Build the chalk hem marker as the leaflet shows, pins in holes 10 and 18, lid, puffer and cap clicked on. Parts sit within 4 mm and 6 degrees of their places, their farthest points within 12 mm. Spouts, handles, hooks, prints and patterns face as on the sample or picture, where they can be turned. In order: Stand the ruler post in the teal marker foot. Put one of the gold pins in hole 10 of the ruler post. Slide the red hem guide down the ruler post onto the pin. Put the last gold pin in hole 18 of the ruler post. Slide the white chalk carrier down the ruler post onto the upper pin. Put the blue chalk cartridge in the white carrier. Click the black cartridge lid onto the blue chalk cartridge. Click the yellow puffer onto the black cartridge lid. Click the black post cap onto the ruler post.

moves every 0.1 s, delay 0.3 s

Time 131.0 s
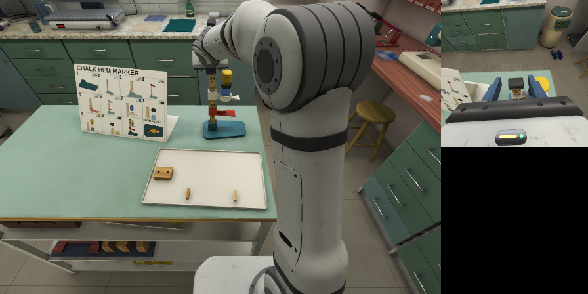C548 R489593430496563578600500505057e521528301

R500488492
R500478486
R501471481
R501466477
R501463476
R500465477
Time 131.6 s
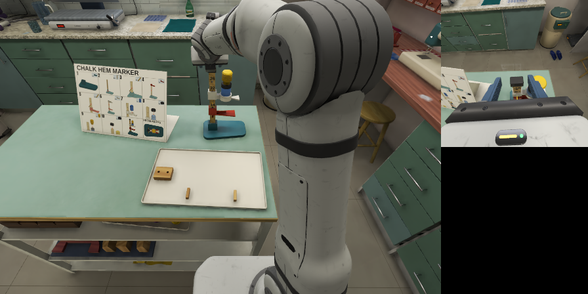C548 R489585425496563578600500505057e523526294

R499470480
R500479486500500499500
R500487492
R500494497
R500498499
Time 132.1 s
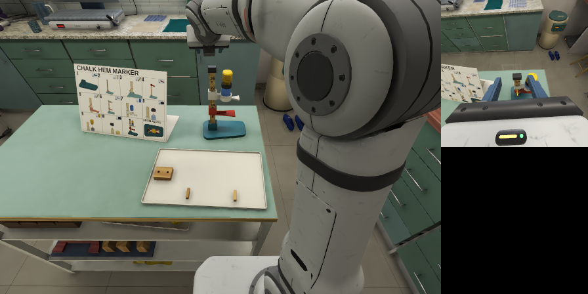C548 R489569414496562578600500505057e526522283

hold
hold
hold
hold
hold
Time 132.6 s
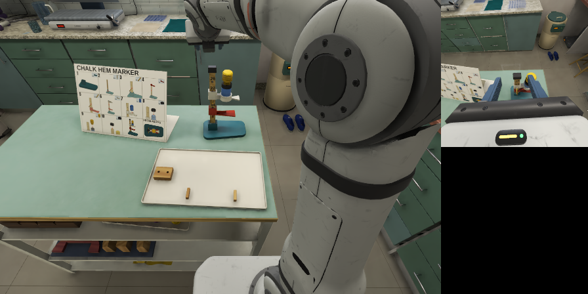C548 R489567413496563578600499505057e527521282

hold
hold
hold
hold
hold
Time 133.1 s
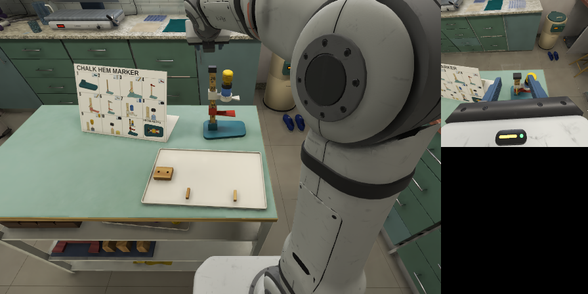C548 R489567413496563578600499505057e527521282

hold
hold
hold
hold
hold
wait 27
done
